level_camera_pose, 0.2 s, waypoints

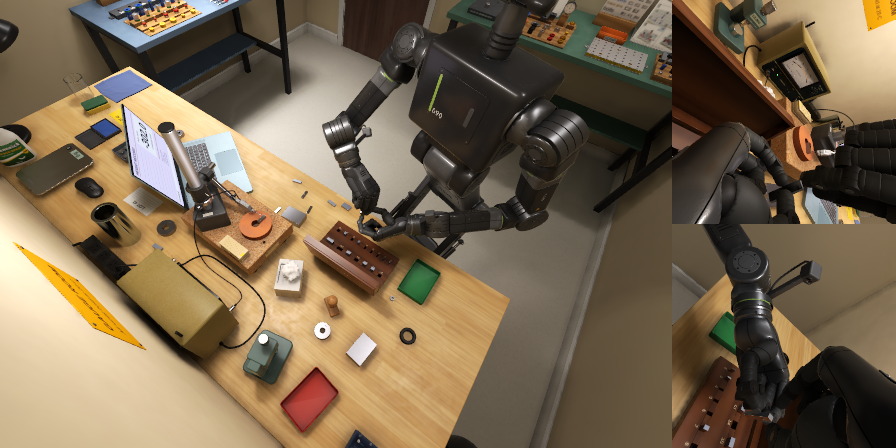R 106 728 524, -6 98 -19, 73 -9 -68, 7, tips 15 31 124, 16 62 125, 6 43 74, -10 40 66, -22 39 60. L 107 764 526, -79 -7 61, 59 -37 72, 0, tips 17 -35 106, 19 -55 108, 7 -45 62, -10 -42 56, -22 -42 51. Base. Camera 1712, 4 84 54, 100 -4 0
R527682381494598481573491432007t500500500i500500500m500500500r500500500l500500500 L527691381421493561559463572000t500500500i500500500m500500500r500500500l500500500 B500500500

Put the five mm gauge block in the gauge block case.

R527686381497598478574488434001t500505501i500497501 Lt501493497i501506497
